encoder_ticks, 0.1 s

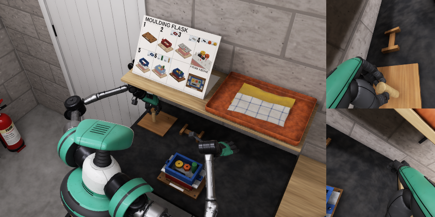R joints 102 76 -54 118 -99 91 -141, 499 -299 1033, -1 0 -100, 100 1 -1, 96, tips 15 -36 106, 21 129 107, 4 130 108, -13 131 104, -30 124 85. L joints 91 66 -67 100 94 -64 -13, 580 241 888, 1 0 -100, -71 71 -1, 18, tips 15 -30 124, 21 -63 126, 4 -62 126, -13 -55 121, -27 -57 109. Torso joints 143. Base. Camera -213 -769 2186, 46 54 -70, 73 -68 -4
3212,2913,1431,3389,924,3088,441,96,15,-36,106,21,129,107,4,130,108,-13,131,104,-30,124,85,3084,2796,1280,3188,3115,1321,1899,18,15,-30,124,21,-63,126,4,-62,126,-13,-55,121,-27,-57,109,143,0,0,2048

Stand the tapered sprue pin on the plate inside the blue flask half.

3213,2912,1432,3389,924,3089,441,96,15,-36,106,21,129,107,4,130,108,-13,131,104,-30,125,83,3123,2817,1249,3310,3091,1321,2011,3,16,-45,119,20,-52,123,5,-55,123,-13,-55,121,-27,-57,109,143,0,0,2048
